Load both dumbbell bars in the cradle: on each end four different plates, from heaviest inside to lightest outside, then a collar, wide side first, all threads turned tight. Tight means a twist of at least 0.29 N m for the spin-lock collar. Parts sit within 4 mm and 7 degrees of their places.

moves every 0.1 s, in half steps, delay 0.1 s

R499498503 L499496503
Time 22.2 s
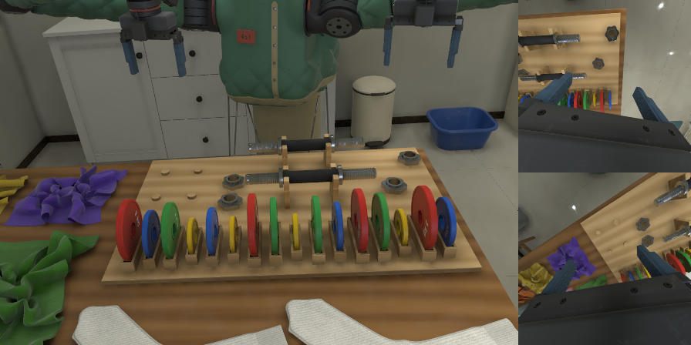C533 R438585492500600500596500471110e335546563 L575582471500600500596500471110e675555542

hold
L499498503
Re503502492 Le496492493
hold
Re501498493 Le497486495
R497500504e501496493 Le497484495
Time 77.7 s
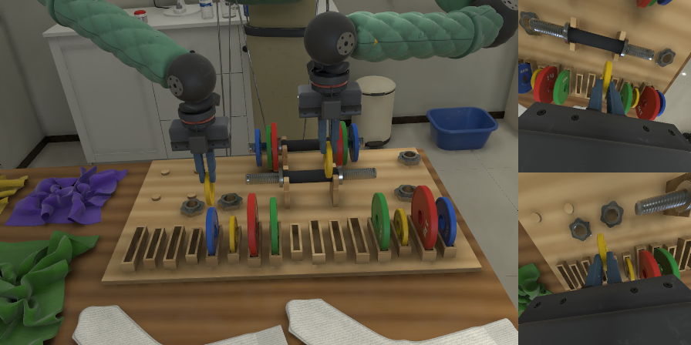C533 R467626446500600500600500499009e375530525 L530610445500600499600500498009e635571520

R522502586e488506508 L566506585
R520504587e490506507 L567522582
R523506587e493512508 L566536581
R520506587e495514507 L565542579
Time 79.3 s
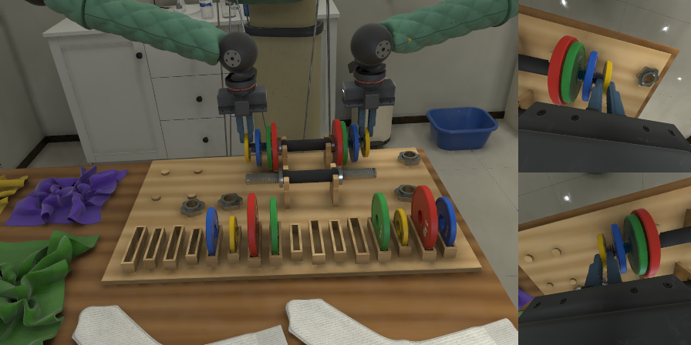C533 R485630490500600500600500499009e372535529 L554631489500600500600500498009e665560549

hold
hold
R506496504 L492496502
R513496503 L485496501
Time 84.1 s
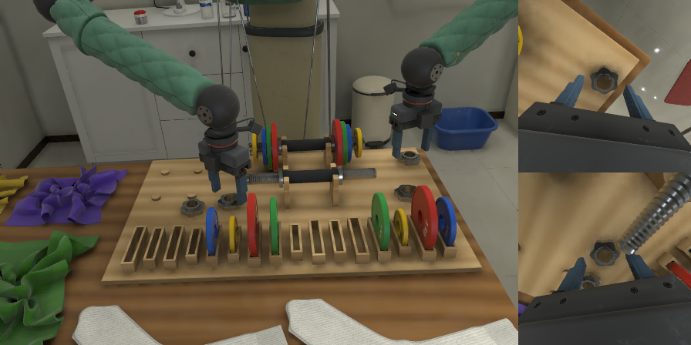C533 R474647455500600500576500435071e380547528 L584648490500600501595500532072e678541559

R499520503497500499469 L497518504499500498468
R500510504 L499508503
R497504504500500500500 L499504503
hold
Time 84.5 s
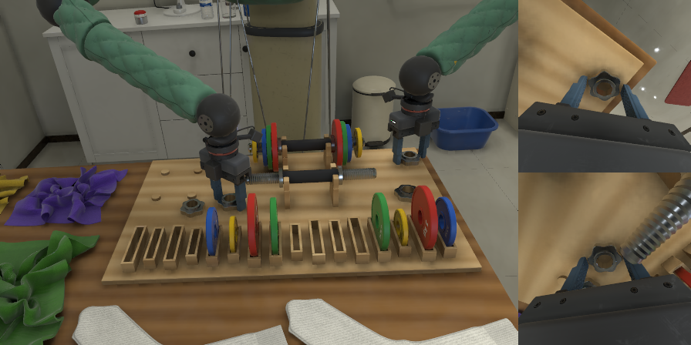C533 R474651455500600500576500435055e381549529 L584651491500600500595500532055e677544559

hold
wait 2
R499490503 L501492502
R499482503 L499482503
R499472503 L498472501
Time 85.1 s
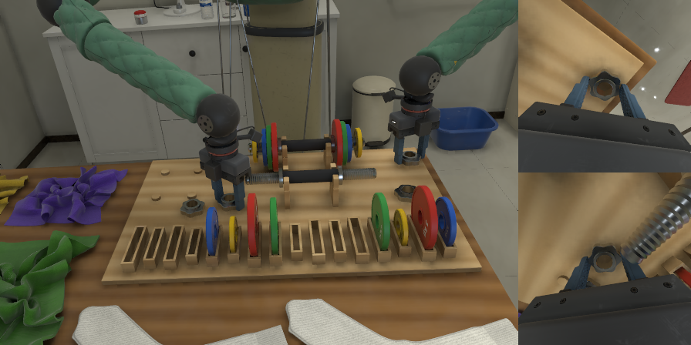C533 R474650455500600500576500435055e381548529 L584650491500600500595500532055e677543559

R499468503 L499468503
R499476503 L499476503
hold
hold
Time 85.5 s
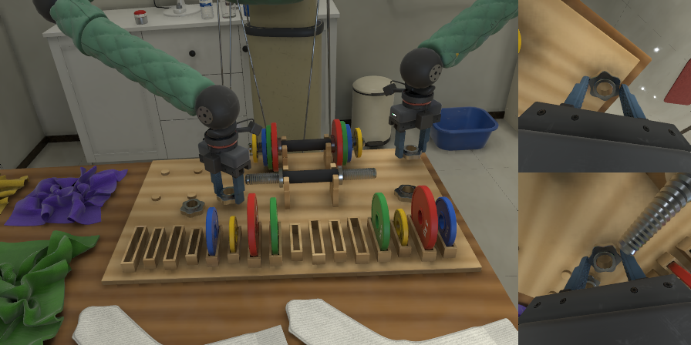C533 R474646455500600500576500435055e380546528 L584646491500600500595500532055e678540558

hold
L499496503
R499494503 L499494503501498502500
R499488503500500496500 L497488504503496505500
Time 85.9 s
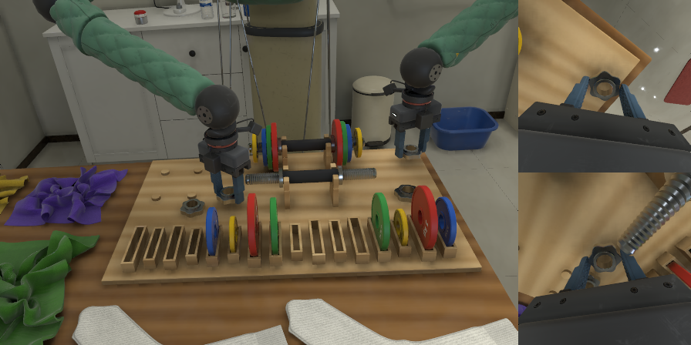C533 R474646455500600500576500435055e380546528 L584646491500600500595500532055e678540558

R500480504500500491500 L498478505506492508500
R500470509499502485500 L496466506513486511500
R504462516501502479500 L495454507518482518500
R505458527501500472500 L492448506522480520500
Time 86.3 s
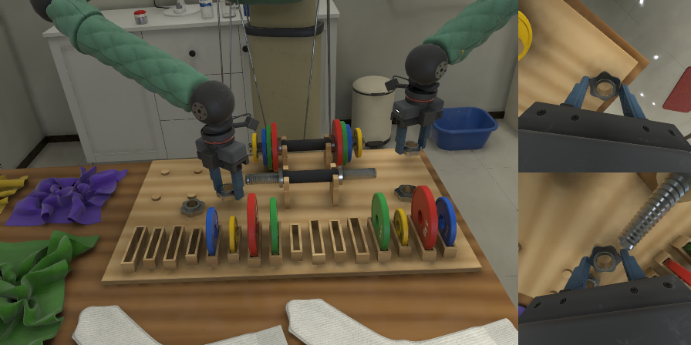C533 R474642456508600500575494434055e374546532 L584641491493599507592504540055e680534558

R506456537501500470500 L492446506523478522500
R502458544501502470500 L493446508523476522500
R503458546502502470500 L495444507523478522500
R503456546501500468500 L494444505524478524500
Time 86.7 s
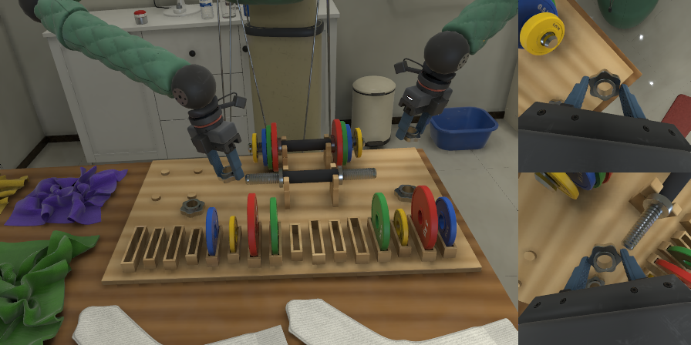C533 R475634462525597500572481434055e365547538 L582632492478596519584509553055e682527558

R503458546500500469500 L494444505524478524500
R502458544500502469500 L494444505523476522500
R503456546501502468500 L493442504523476522500
R501456546502500470500 L491448505523478522500
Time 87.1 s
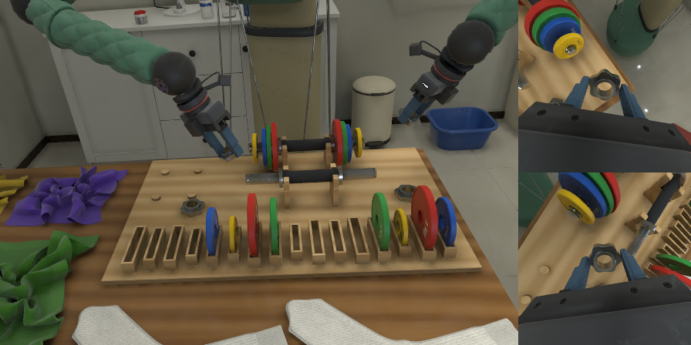C533 R476625472549587500564464433055e352552553 L581619493456585530570512570055e684513557

R501456546501500470500 L489456505523478522500
R503454546500500469500 L486464503524478524500
R503456546501500468500 L482474505524478524500
R501458545501502468500e477524548 L479488502524476524500
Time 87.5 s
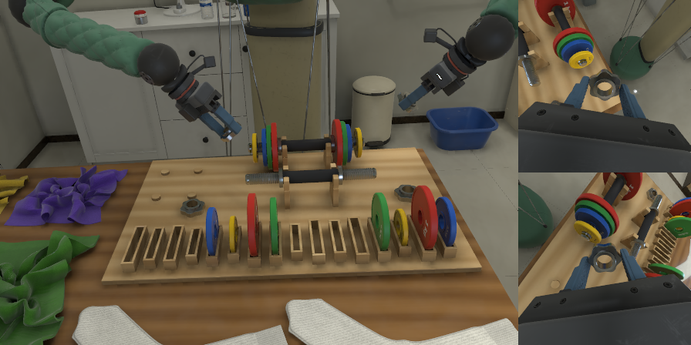C533 R477616481567574500555451433055e345557565 L578612493438570535556509582055e684509557

R500464540501502470500 L475500499523476522500
R502476535500500469500 L469516500523478522500
R503492528501500468500 L467524501523478522500
R506510520501502468500 L464528500524476524500
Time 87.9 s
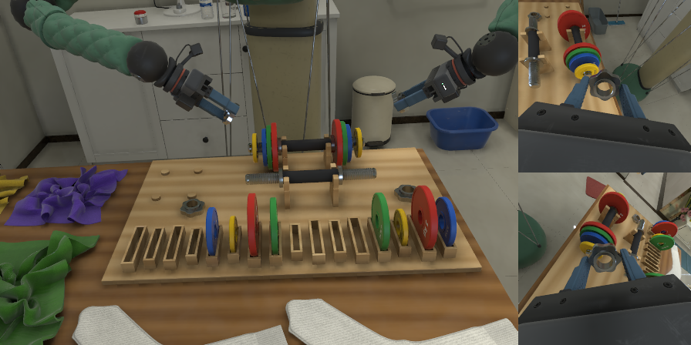C533 R478610489581558500543440432055e341564576 L573613492423554533541503591055e684521559

R506526512501502470500 L465528498523476522500
R508540507500502469500 L465530498523476522500
R507544505500500469500 L467528497523478522500
R506546504501500468500 L470530498524478524500
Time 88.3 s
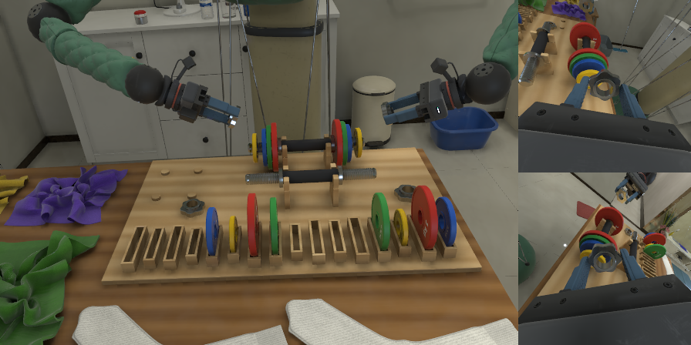C533 R479615490591541499530434431055e344575583 L566619492411537528527493596055e682534563

R508546503501502468500 L472530499523478522500e468614548
R508548503501502470500 L477534498523476522500e459632568
R508544503501502470500 L481536498523476522500e450636578
R505540502500502473500 L483534498521476523500e445626573
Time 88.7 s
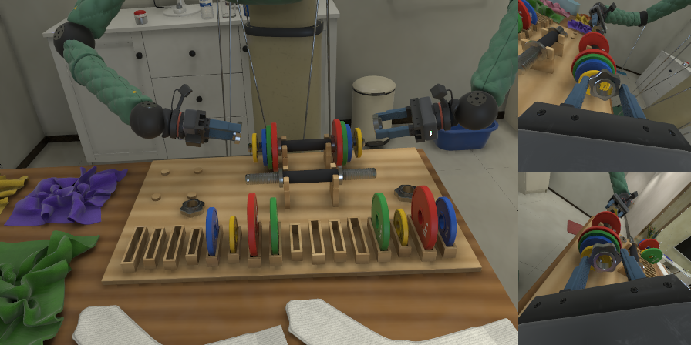C533 R481627490598518499512429431055e357594594 L560628490403516516512478597055e674562577

R504538503501500475500 L486534498520478521500e442612566
R503526501500500482500 L489526497514484515500e452582547
R503516501500500487500 L490516498516490510500e465552527
R501506502 L496506500547494505500
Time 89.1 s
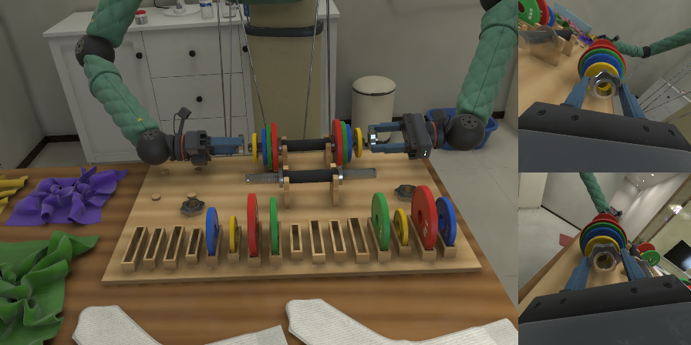C533 R482634491600502499500428431055e366603598 L558635490400502503503466594055e665579589

L499498503583498500500
L501496502600500498500
L499496503605500498500
L499496503606500500500
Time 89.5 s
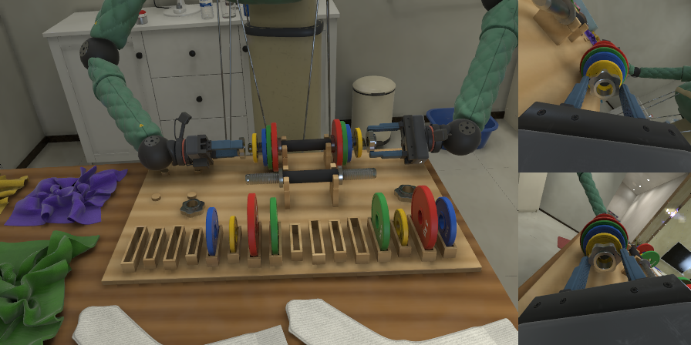C533 R482635490600500499499428431055e367603598 L558635489400500502501425567055e668573584

L499494503596500498500
L499496503560500498500
L499496503524500499500
hold
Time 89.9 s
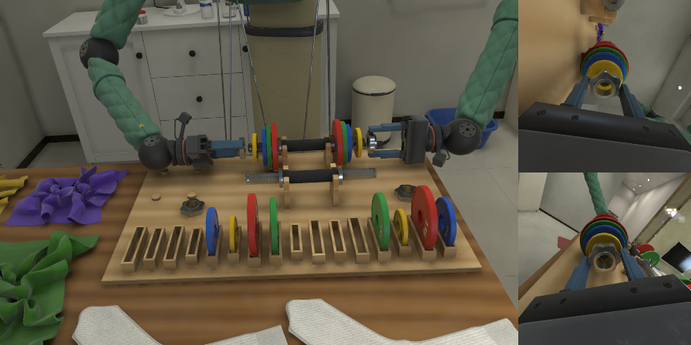C533 R482635490600500499499428431055e367603598 L558635489400500502500400507055e672565576

hold
R504498503 L495494503
R510498502 L489492501e489520505
R514498502 L485494501e485528510
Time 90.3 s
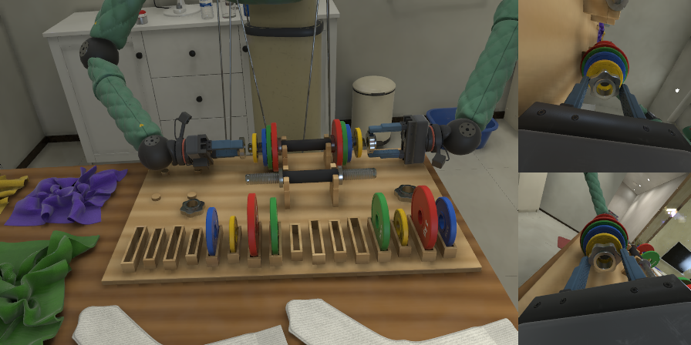C533 R483635491600500499499428431055e367603598 L557635490400500502500400507055e671565576

R513496503 L484496504e485530510
R513496503 L486496503e485528510
R510496502 L487496505e485528510
R510496502 L488494504e485526510
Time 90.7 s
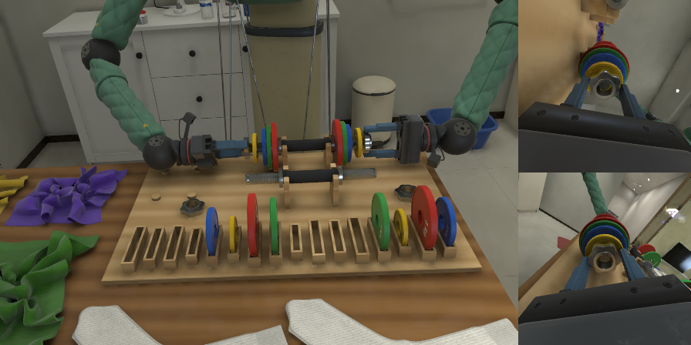C533 R485635491600500499499428431055e369604597 L554635489400501502500400507055e669570579

R508496503 L490496503e484526508
L494494501
hold
hold
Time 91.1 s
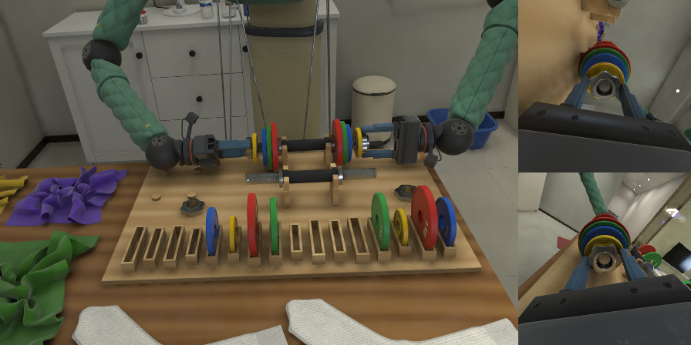C533 R486635490600500499499428431055e369604597 L553635490400501502500400507055e668572581

R504496503 Le491516500
R505496502504500500500 L496494502494500501500e482530514
R505496502527500500500 L496494502461500502500e470550533
R508496503551500498500 L495494503422500502500
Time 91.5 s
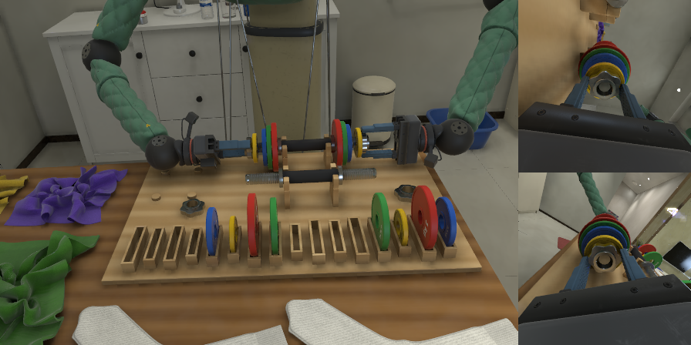C533 R486635490600500499499433426055e368603596 L553635490400501502500401517055e666576585

R505496502567500499500 L494494501398500503500
R505496502574500500500e485474467 L494494501387500504500
R505496502578500498500 L494494501383500504500
R505496502578500498500 L494494501383500504500
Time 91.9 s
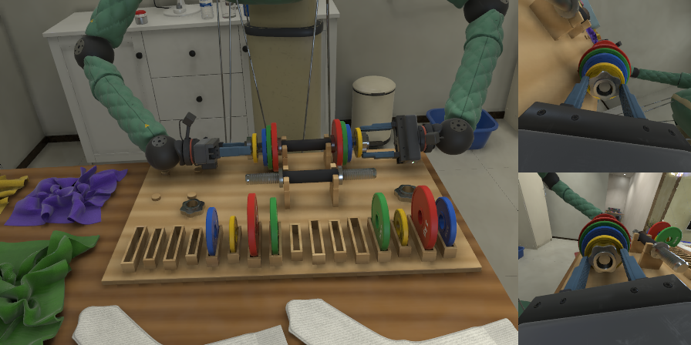C533 R487635490600500499499478402055e364599592 L553635490400501502501441581055e658588596

R505496502578500498500e486472464 L494494501384500506500
R505496502579500500500 L495494503383500504500
R507496501580500499500 L495494503383502504500
R507496501578500498500 L495494503385502503500e434554520
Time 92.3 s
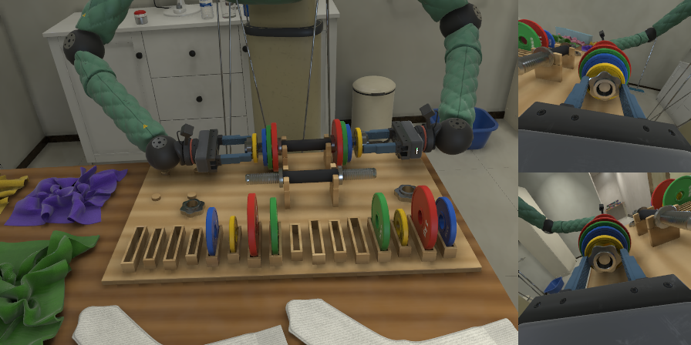C533 R487635490600500499499527404055e361594587 L553635490400501501501510600055e648598603

R505496502578500498500 L495494503385502503500
R505496502579500500510 L495494503385502503510
R505496502556500500509 L495494503416502503509
R505496502527500500500 L495496503458502501500
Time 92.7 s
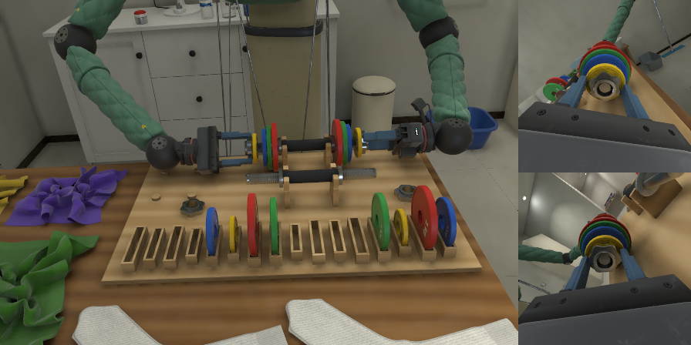C533 R487635490600500498499575434065e358587581 L553635490400500501501581558065e633610610

R505498502479500499500 L499498503515502499500
R501498502435500500500e516524514 L501498502560500498500
R502498504409500502500 L503496501583500500500
R501496502402500501500 L504496503590500501500
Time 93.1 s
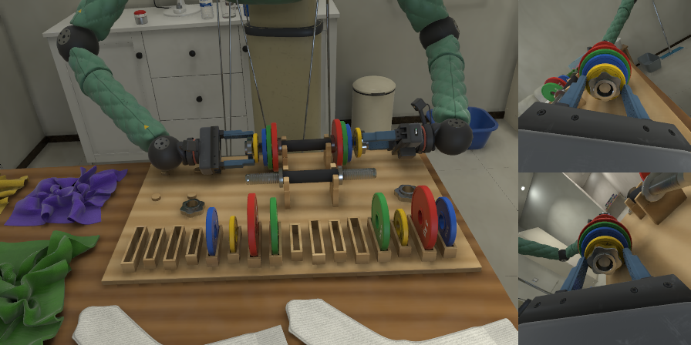C533 R488635490600500499499546411064e360591584 L553635489400500502501559581064e638606608

R502496504402500501500 L502496504592500500500
R502498504402500501500e530538527 L499498503591500498500e551458464
R501498502401500499500 L499496503589500499500
R501498502401500499500e533536526 L501496502591500498500
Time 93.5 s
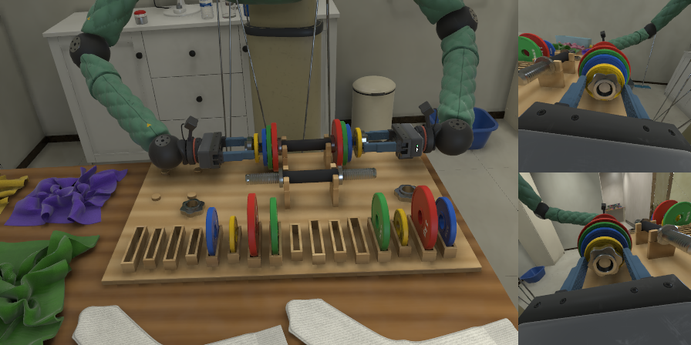C533 R489635490600500499499476403064e366599591 L553635490400500502502496600064e649598602

R499498503402502501500 L499498503591500498500
R499496503402500501479 L498496501589500499479
R499496503428500499500 L499496503565500500500
R499496503468500499500 L499496503529500499500
